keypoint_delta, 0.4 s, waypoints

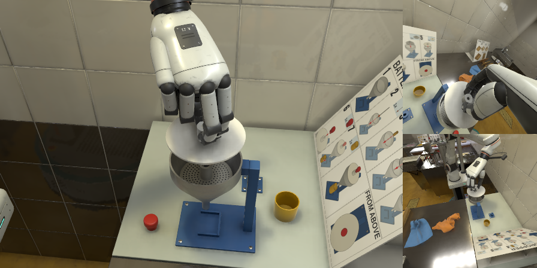R 3 472 542, 2 100 -5, 37 -5 -93, 20, tips 21 44 177, 34 86 178, 9 86 178, -14 61 80, -31 60 72. Base. Camera 1621, -1 67 74, 100 1 0

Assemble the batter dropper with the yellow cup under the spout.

R503523501503499488492501516t500516496i499492498m499492497r500500500l501500500 B500500500
